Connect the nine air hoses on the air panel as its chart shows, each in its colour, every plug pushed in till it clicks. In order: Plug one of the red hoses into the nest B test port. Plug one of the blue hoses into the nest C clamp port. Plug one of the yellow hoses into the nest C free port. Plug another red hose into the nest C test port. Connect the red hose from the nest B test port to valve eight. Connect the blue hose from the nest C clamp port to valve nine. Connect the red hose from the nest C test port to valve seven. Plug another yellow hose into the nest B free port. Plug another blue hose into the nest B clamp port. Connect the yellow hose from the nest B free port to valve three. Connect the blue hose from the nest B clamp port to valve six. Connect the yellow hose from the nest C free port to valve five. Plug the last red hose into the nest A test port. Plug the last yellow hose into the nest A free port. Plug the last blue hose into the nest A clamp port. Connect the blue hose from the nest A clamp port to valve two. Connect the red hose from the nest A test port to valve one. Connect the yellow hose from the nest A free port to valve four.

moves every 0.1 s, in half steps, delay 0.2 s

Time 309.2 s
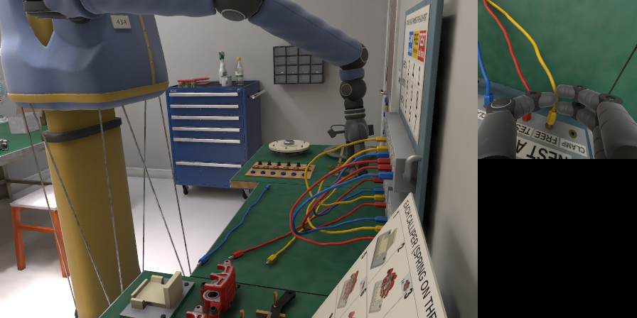C516 R590598527506598483512516598000t500487659i515507660m485509660e501468489

hold
hold
hold
R508498501
R516498497
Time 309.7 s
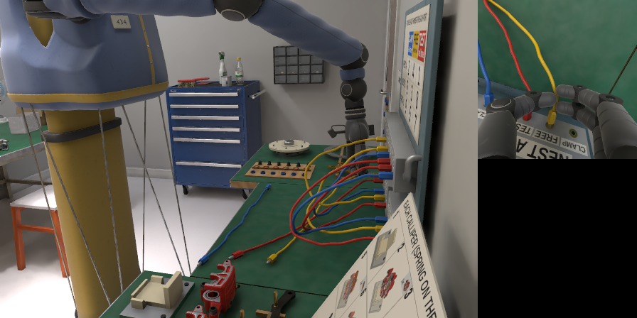C516 R590598527507598483512516598000t500487659i515507660m485509660e501468489

R521496495
R524496494
R524498494
R525496490i500496498m500495498
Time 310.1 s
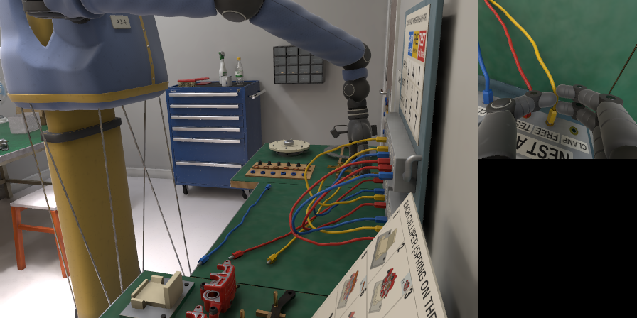C516 R592598526506598483512516598000t500488658i515507660m485509660e502469492

R522496491
R517496494
Rt500501499m500497499
Ri500495497
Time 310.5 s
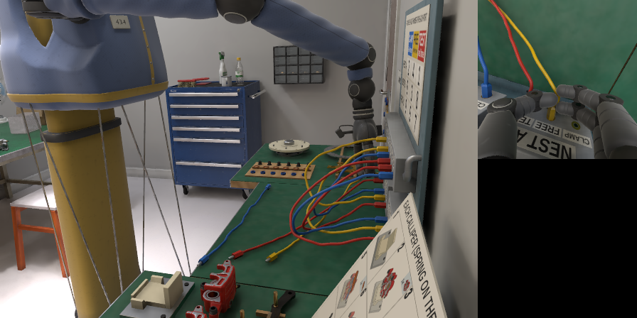C516 R595599526506598484512516598000t500489657i515508661m485508659e502470494

hold
Rt500501500
Rm500496499
R511492493t500502499i500494496
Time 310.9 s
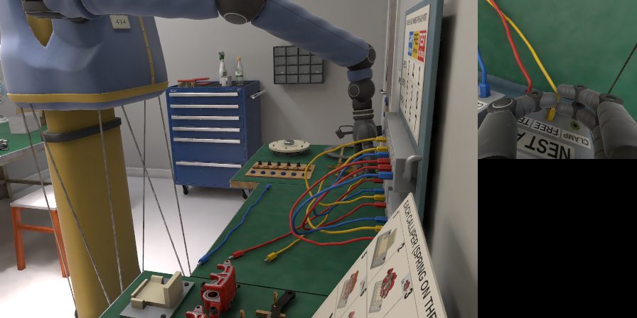C516 R595599526507598483512516598000t500490657i515508662m485508659e502470494

R506492494
R501492496t500502499
R499494497
R496494501
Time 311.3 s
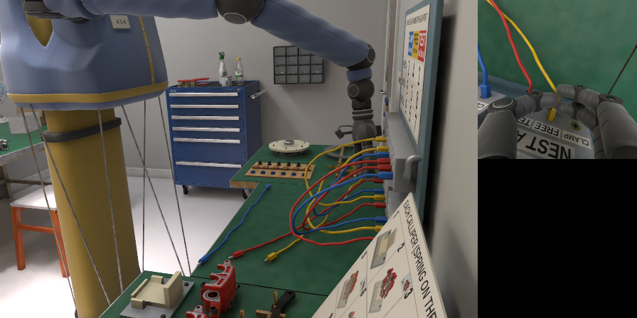C516 R594598526507598483512516598000t500490657i515508662m485508660e502470493

R493494502m500495498
R490494503
R490494503
R492494504
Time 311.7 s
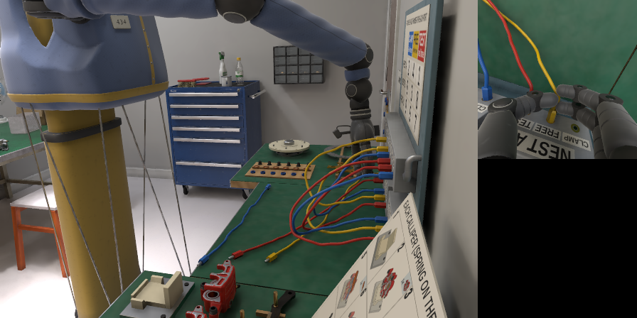C516 R593598526507598483512516598000t500490657i515508661m485508660e501469491

Rm500496498
Rt500503499m500495498
hold
R495498502
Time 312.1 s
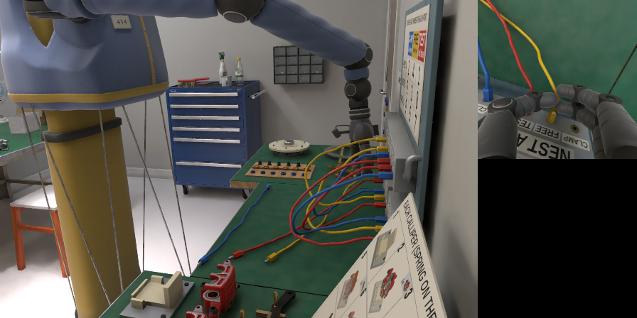C516 R593598526507598483512516598000t500490657i515507661m485508660e501469491

R495498502i500494496
hold
hold
hold
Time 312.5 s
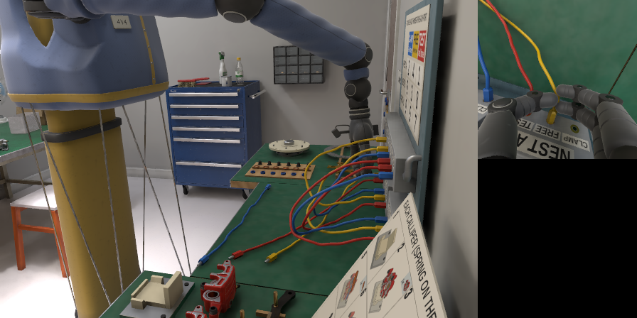C516 R593598526506598483512516598000t500489657i515507661m485508661e501469491

R497496503t500501499i500498497m500498498
R499494502t500492500i500508498m500507499
R497488503t500484503i500518499m500517500
R496482505t500483503i500520501m500518500
R494476506t500489502
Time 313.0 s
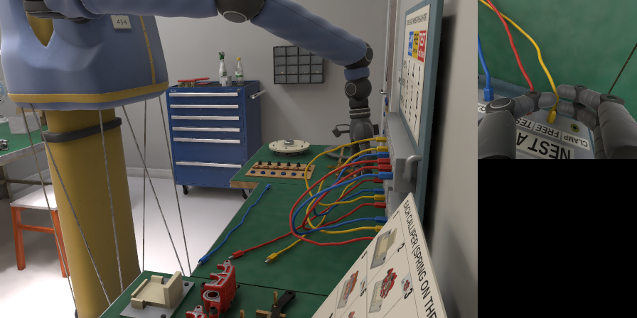C516 R592597526506598483512516598010t500482658i515514660m485515660e501468491

R488472510t500495500i500506500
R479464518501496503500
R466460528501488503500t500500499
R442480543502468507500t500500499
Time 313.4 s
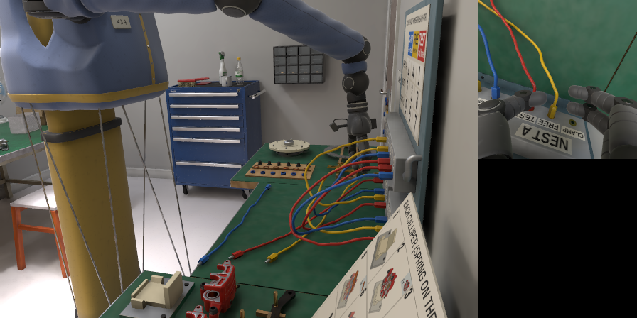C516 R590591528506598484511515598034t500471660i515527660m485528660e500465488

R418506551503450510500e490488475
R403522550504442512500e487494472
R396524545504442512500e484498469
R392528539505444510500e480500463
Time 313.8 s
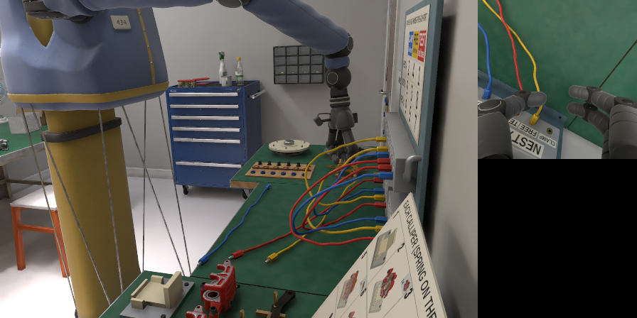C516 R574591537506599487479514597034t500471659i515528660m485528660e498460482

R390528539505444508500e483504466
R391526537507446509500e481506465
R391526537507446509500e483508470
R391526537505444508500e485510476
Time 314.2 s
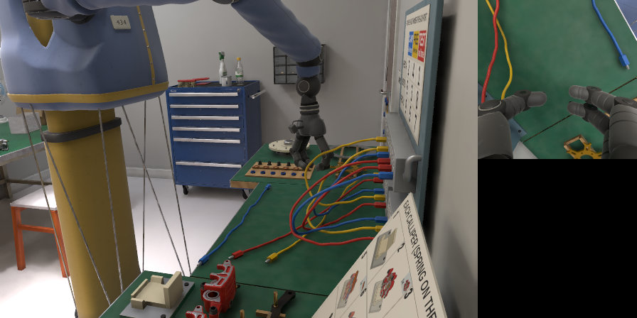C516 R551597545504600492441509580034t500471659i515528660m485528660e494460474

R391528537506444506500e488512481
R398526535506448506500e489514483
R405522533507452505500e491512488
R429518525505466504500
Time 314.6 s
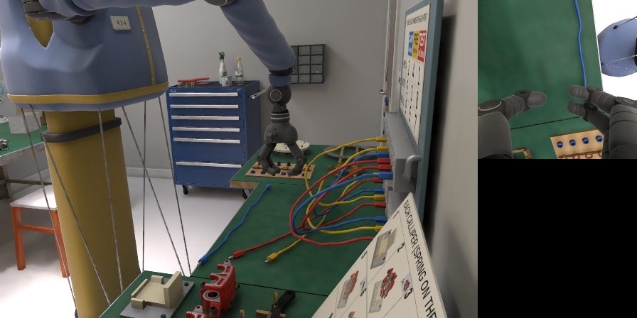C516 R528603552502600497414503550034t500471659i515528660m485528660e492461470

R458508517503478503500
R480504508
R492500504502496501500
hold
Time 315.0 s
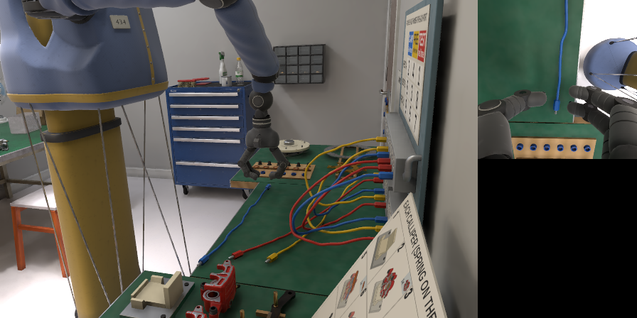C516 R518606556500600500406500533034t500471659i515528660m485528660e491462469

hold
hold
R501504504500502500500t500508500i500495500m500491500
R502514507500504500500t500510500m500490500
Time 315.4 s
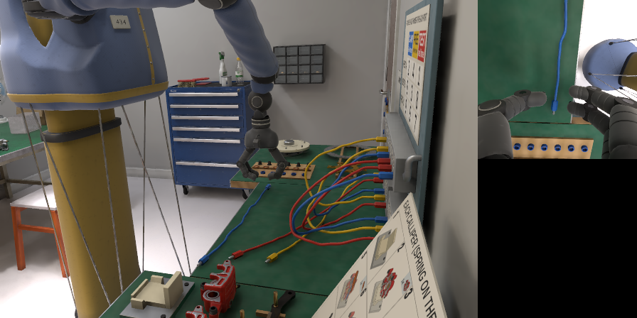C516 R517606555500600500406500533034t500471659i515528660m485528660e491463468

R501526509503506499500t500504500i500495500m500495500
R503532510503508499500t500501500i500495500m500496500
R502536507503508499500t500501500i500495500
R502534507503506499500t500502500i500496500
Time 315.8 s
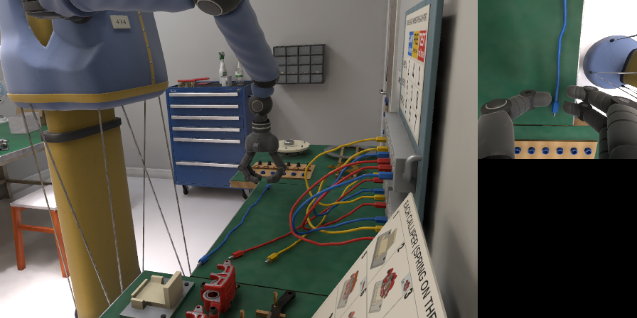C516 R518612557500600502407500537020t500478659i515522660m485520660e490468469

R500532506t500499500i500499500
R501528504501502498500t500502498i500497498m500497498
R501518504t500502500i500499500m500500499
R497510503t500503499i500498499m500498499e500504500
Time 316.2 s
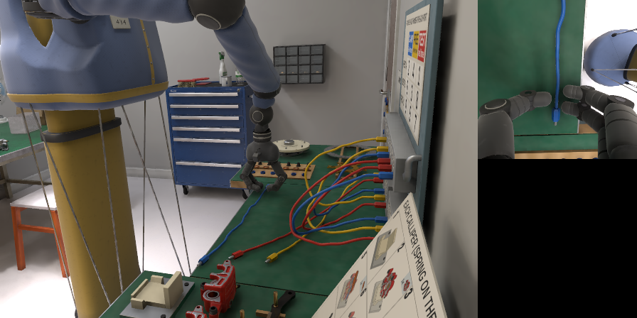C516 R519619557501600503408500540016t500479658i515518660m485517660e490474469

R497504501t500505498i500496499m500496499
Rt500500501i500501501m500501501
hold
Ri500502502
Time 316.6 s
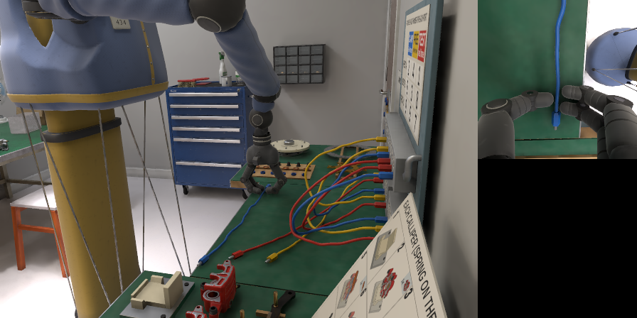C516 R518620558501600503408500540011t500483658i515516659m485515659e490474470

Rt500503501i500498502m500496500
R499502502t500504501i500497501
R499504502t500504500i500496501m500495500
Rt500504500i500496500m500495500
Rt500504500i500496500m500495500
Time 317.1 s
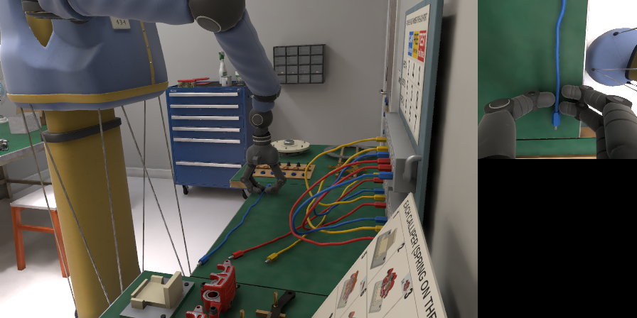C516 R518620558501600503408500540006t500486658i515515659m485513660e490474470

Ri500496501m500495500
Rt500504500i500496501m500495500
Rt500499500i500495501m500494500
Ri500495500m500499499
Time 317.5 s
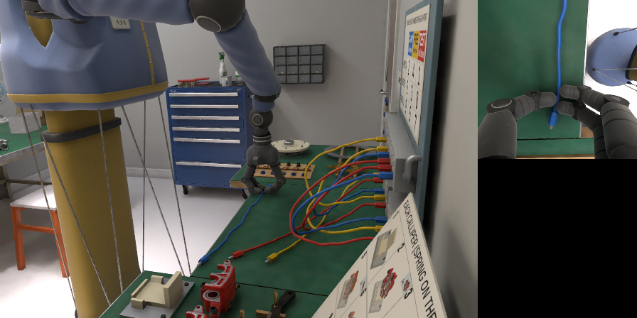C516 R518620558501600503408500540002t500487659i515513660m485509661e490474470

Ri500495500
Ri500495500
Ri500495500
Ri500495500
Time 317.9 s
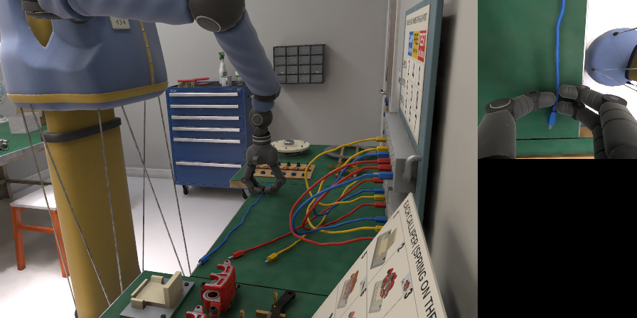C516 R518620558501600503408500540002t500486659i515511660m485509661e490474470

R500502500i500495500
R500496500
R500484500498500499500i500495500
R499472502497500501500i500494499
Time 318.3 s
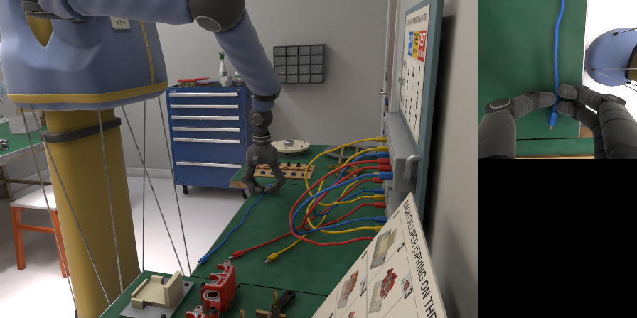C516 R518620558501600503408500540001t500485659i515509661m485509661e490474470

R499460504t500503499i500498499m500498499
R499458504497500501500t500505497i500497497m500496498
R499464502496500501500t500507496i500496496m500495497
R499474502i500496497
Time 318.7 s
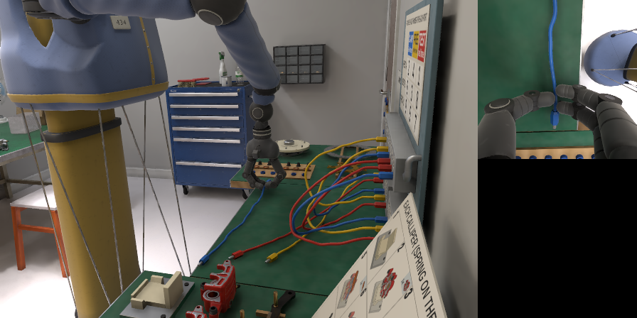C516 R518613557501600501408500540000t500485659i515507661m485509661e491469470

R501484503t500506497
R501494503499500502500
hold
hold
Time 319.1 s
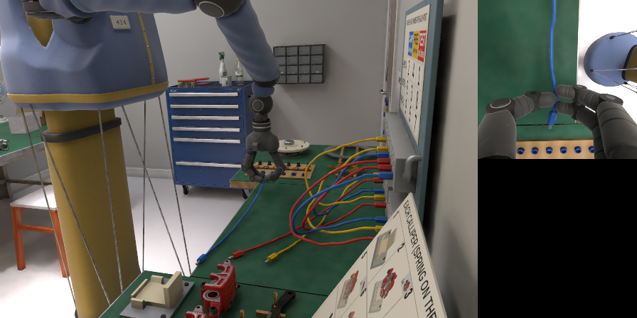C516 R518610558500600500408500540000t500487658i515507660m485509660e491467470

hold
hold
hold
hold
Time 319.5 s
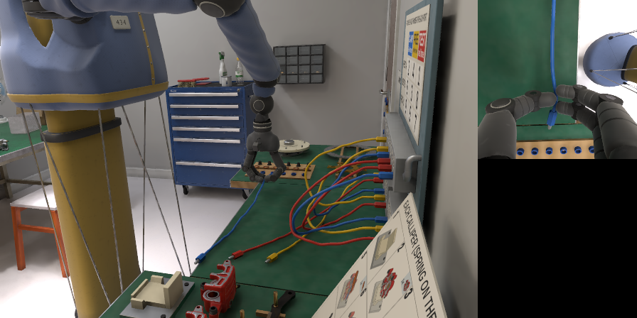C516 R518610558500600500408500540000t500487658i515507660m485509660e492467471

hold
R502494501500508500500
R504490499498520499500
R515484499498538499500e500498500
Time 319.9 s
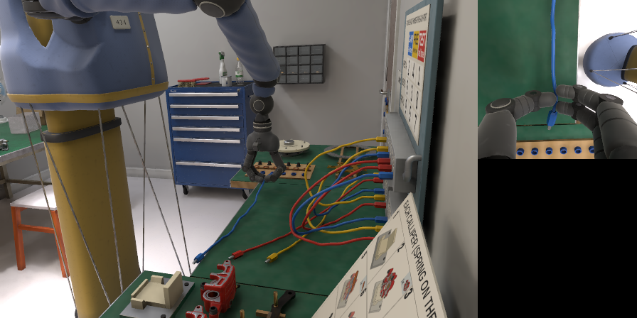C516 R519609558500600500409500542000t500487658i515507660m485509660e491467470

R529476498498554499500
R557472489496562501500
R582474481494564500500
R602474478492562497500
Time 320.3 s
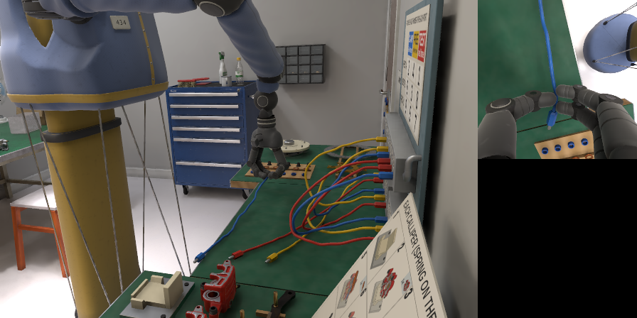C516 R525605556500600498430501571000t500487658i515507660m485509660e491466470

R613476475491558497500e518496532
R618476475491552497500e526494546
R618476475491548495500e525496548
R618478475492546493500e526500552
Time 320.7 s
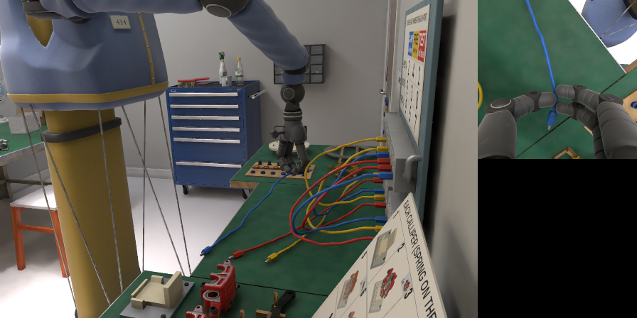C516 R549600550499600493467506594000t500487658i515507660m485509660e495466477

R617478472492542493500
R612486473491538495500
R603492476491536495500e528506574
R576500483494526494500e528494568
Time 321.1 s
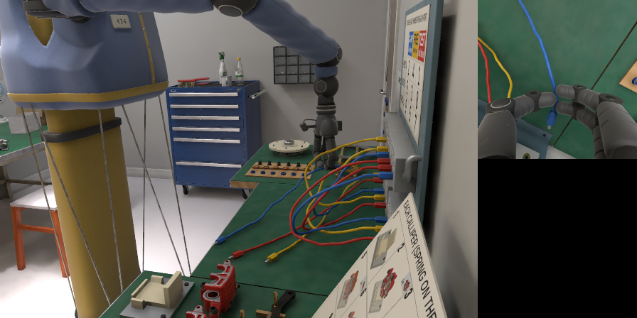C516 R574597544499599488499512599000t500487658i515507660m485509660e501466489

R548504490494516494500e516494549
R530502494
R520502497
R512502496
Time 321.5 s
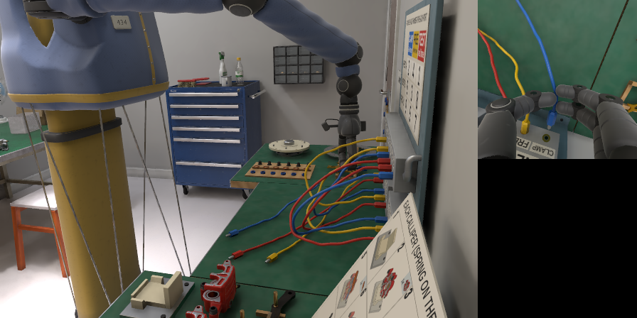C516 R587597541500599485513515598000t500487658i515507660m485509660e505465500

hold
hold
hold
R509496499501500503500
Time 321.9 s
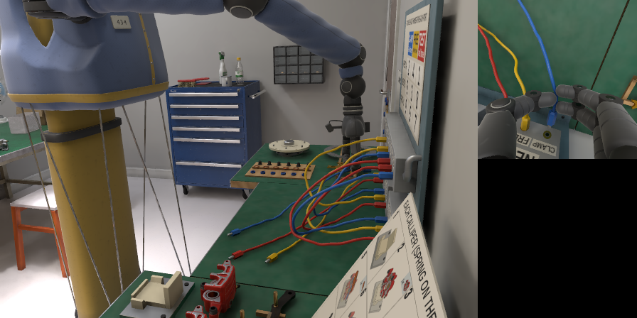C516 R588598540500599485513515598000t500487658i515507660m485509660e505466501

R519496494
R518496496501498503500
R511498498
R507496498
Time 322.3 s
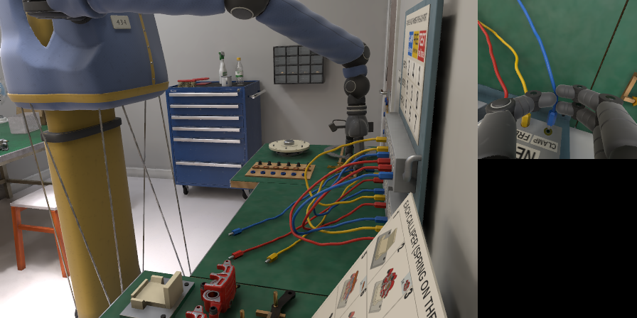C516 R591598539499599486512514598000t500487658i515507660m485509660e506467504

R504496499
R506496500
R506498500
hold
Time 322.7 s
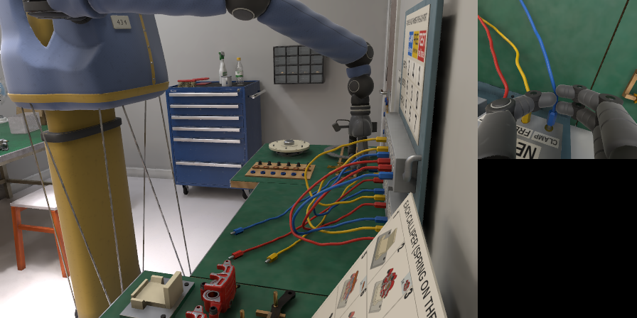C516 R593598538499599486512514598000t500487658i515507660m485509660e506467505

hold
hold
hold
R509496499
R517496495
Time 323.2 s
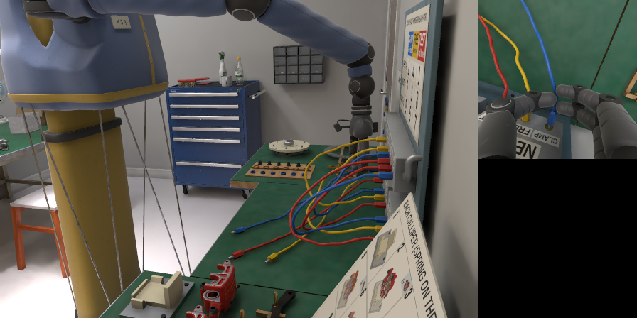C516 R594598538499599486512514598000t500487658i515507660m485509660e506467506

R521496495
R522498493
R525498490m500495498
R527496491
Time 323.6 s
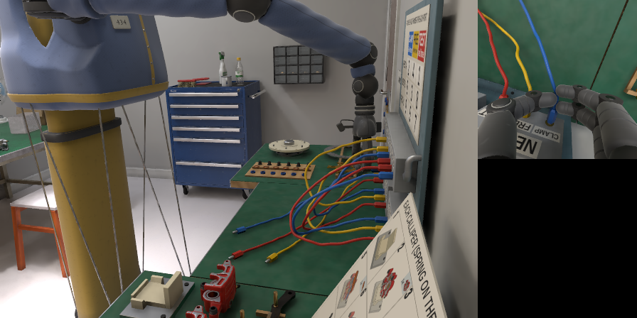C516 R597598538498599486512514598000t500488658i515507660m485509660e507469509

R524496492
hold
R516496491
hold
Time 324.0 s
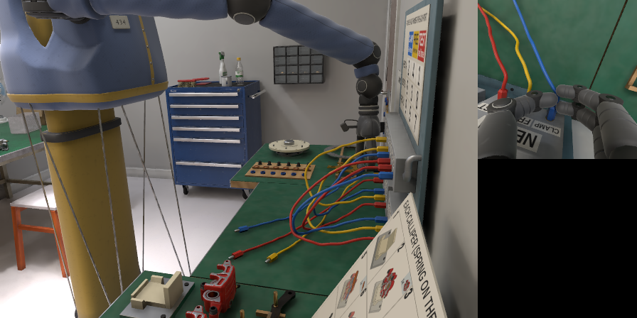C516 R599598538499599486511514598000t500489657i515507660m485508660e508470512

Ri500495498
hold
R512496490
hold
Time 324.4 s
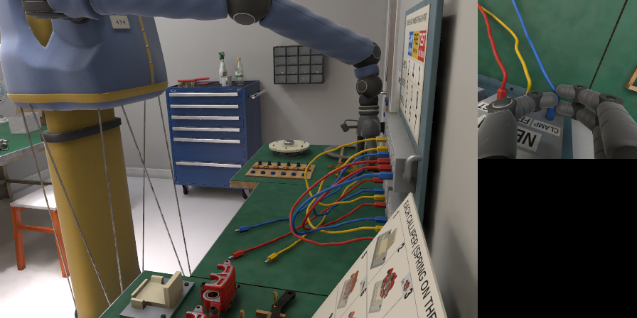C516 R599598538499599486511514598000t500490657i515508661m485508660e508470512

R510496491
R503496492
R498496495
R497496497
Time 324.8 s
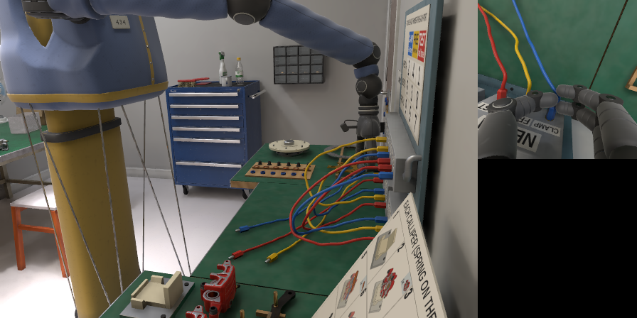C516 R599598538499599486511514598000t500490657i515507661m485508660e507470511

R494494500
R491494501
R491496501
R490496503
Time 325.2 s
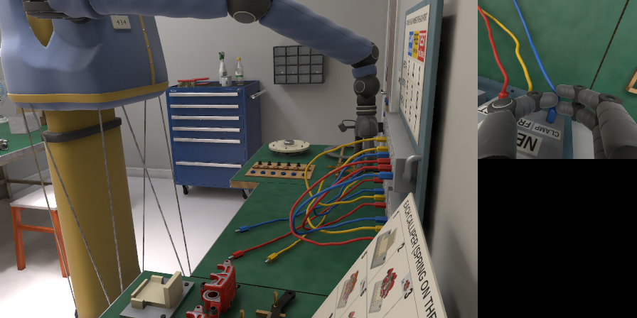C516 R597598537499599486512514598000t500489657i515507661m485508660e507469508

hold
hold
R497496501
R499494502t500500499i500500498m500500498
R497488501t500491501i500511500m500510500
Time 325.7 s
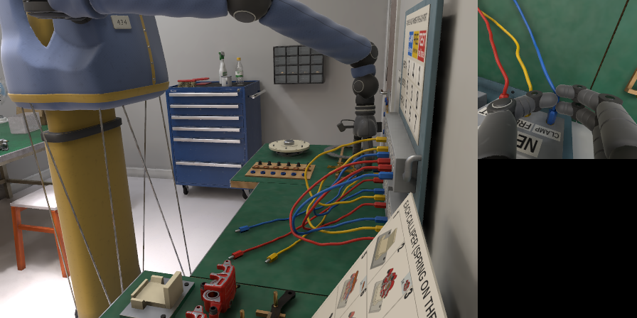C516 R596598538499599486512514598000t500489657i515507661m485508660e507468508

R497482503t500483503i500519500m500518500
R494476506t500484503i500519501m500517501
R488470509500502500500t500490501i500512500
R478456513500508500500m500505500
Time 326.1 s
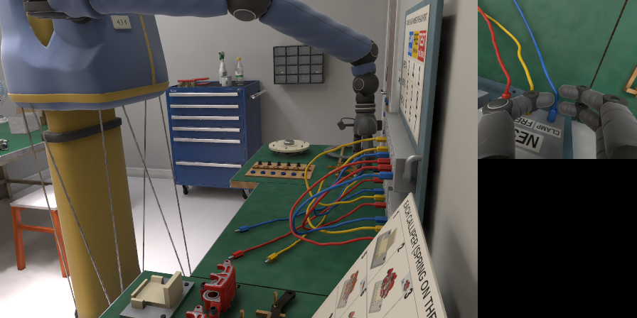C516 R596595538499599486512514598020t500477659i515519660m485520660e507466507

R463446520501518498500t500499499e494458475
R435452521501536496500e489454454
R412462519502554494500e478472432
R393478514505564493500e466500411
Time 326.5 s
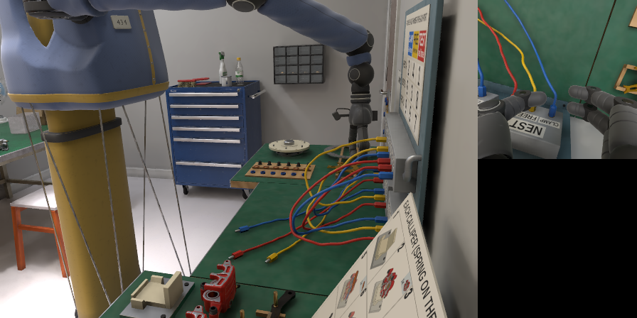C516 R590586541499599486522514597035t500471659i515527660m485528660e505457499

R381488506506568494500
R375498493506568496500e456494410
R373506481504566495500
R374506473503566497500e453476419
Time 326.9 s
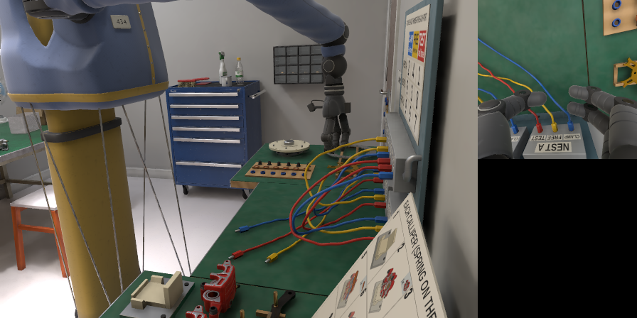C516 R567582543500599490564508577035t500471659i515528660m485528660e496456478

R372512466505566498500
R376514459505568498500e436514406
R378520449507568498500e426536400
R393526438504570499500e417540402
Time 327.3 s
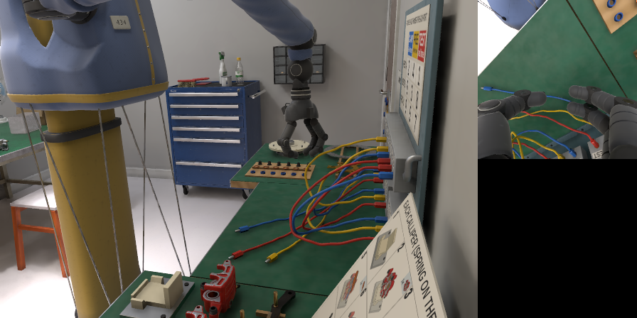C516 R541584536500600492593503538035t500471659i515528660m485528660e484455459

R408540424504570499500e414548409
R428548412504570499500e408548413
R439552405504570499500e401546415
R459538425503554499500
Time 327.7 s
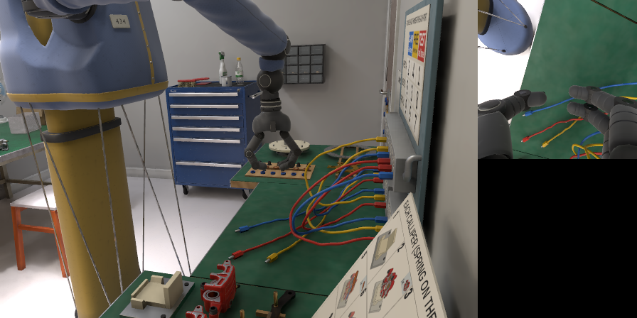C516 R519592520500600496599500487035t500471659i515528660m485528660e466464439

R475524457502532501500
R491512478500518500500
R494510483500514500500e469526480
R492510482500514500500e465532479
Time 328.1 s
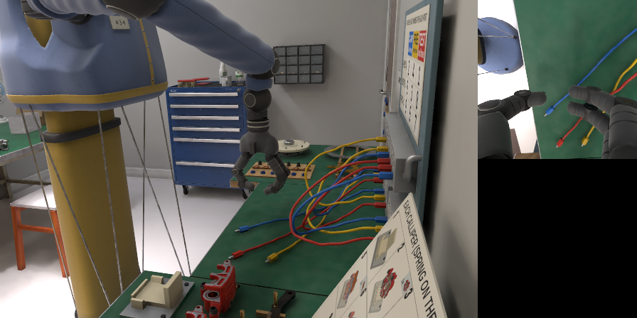C516 R512599506499600498589500454035t500471659i515528660m485528660e454469430

R489510477500514500500e466530481
R490510481501514498500e464540483
R493510485501514498500e449576482
R492512482500514500500e437608486
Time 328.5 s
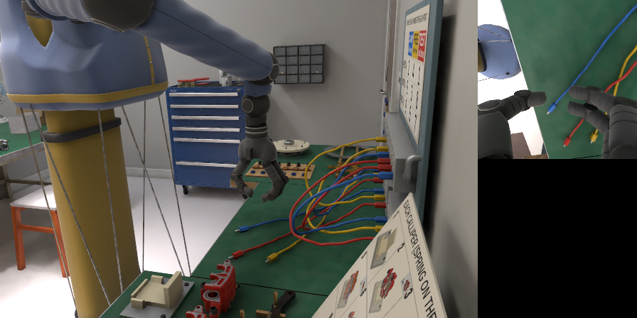C516 R510602502499600499583500445035t500471659i515528660m485528660e447476426

R491510478500514500500e434616493
R493510478500512500500e439606499
R494510481500512500500e451582501
R497506490e471544502
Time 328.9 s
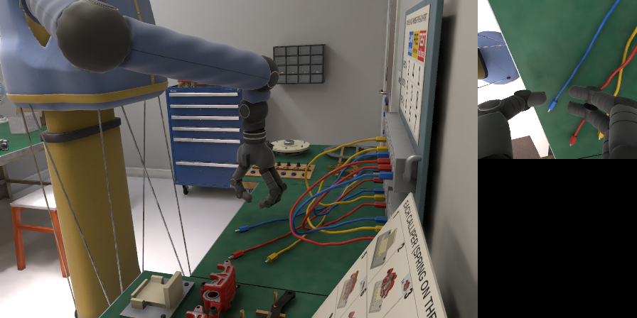C516 R509605497499600500577501436035t500471659i515528660m485528660e434498424

R499502497
hold
hold
hold
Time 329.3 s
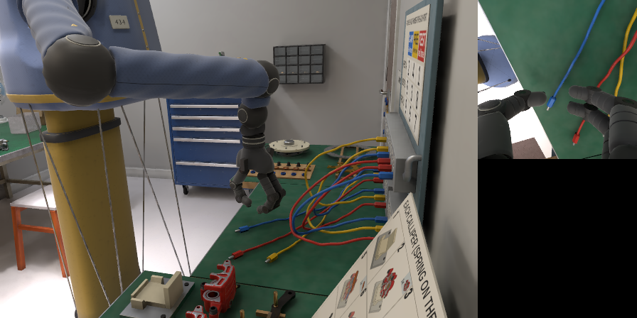C516 R508606495499600501574501433035t500471659i515528660m485528660e431503424

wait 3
R499496504
hold
hold
R499498502t500502500i500499500m500499500
R499506502t500505500i500495500m500495500
